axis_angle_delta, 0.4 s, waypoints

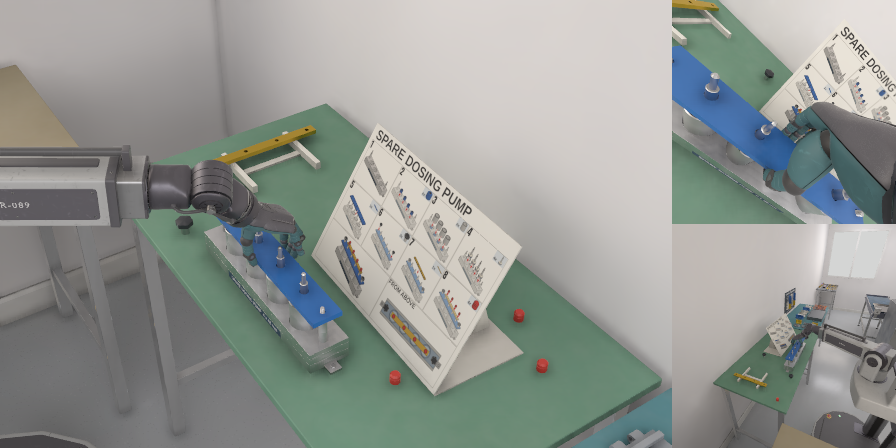R 608 -194 114, -2 -1 -100, 99 10 -2, 52, tips 17 13 123, 20 80 123, 4 80 123, -12 79 119, -28 85 105. Base. Camera 86 -1389 1220, 38 68 -63, 87 -49 -1

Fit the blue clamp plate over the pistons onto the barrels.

position: 0.0 0.0 -1.0; rotation: -0.21 -0.09 -0.97 0.1; gripper: 3.8; thumb: 0.0 1.8 -0.4; index: 0.0 -1.0 -0.1; middle: 0.0 -0.7 -0.1; ring: 0.0 -0.3 0.0; little: 0.0 0.0 0.0
base: 0.0 0.0 0.0
